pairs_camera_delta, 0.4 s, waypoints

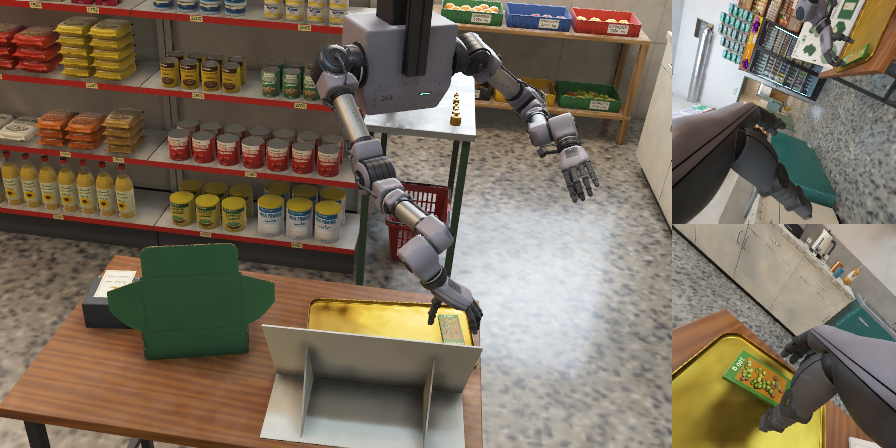R 283 237 1738, -4 86 52, 100 5 -1, 85, tips 15 -3 125, 25 96 126, 5 96 126, -15 96 122, -38 94 107. L 667 -78 1952, 32 95 -3, 36 -10 93, 96, tips 15 12 123, 26 -105 124, 5 -106 125, -16 -106 122, -40 -102 103. Base. Camera 1137, 4 -86 -52

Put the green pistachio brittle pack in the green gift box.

R: position x=-6 y=+21 z=+14 rotation rx=+0.1 ry=-1.2 rz=-0.7 grip=-24 thumb thumb_x=+0 thumb_y=+13 thumb_z=+0 index index_x=-1 index_y=-13 index_z=+0 middle middle_x=+0 middle_y=-13 middle_z=+0 ring ring_x=+1 ring_y=-12 ring_z=-1 little little_x=+4 little_y=-18 little_z=+3 | L: position x=+0 y=+0 z=+0 | base forward=+0 left=+0 turn_left=+0.0
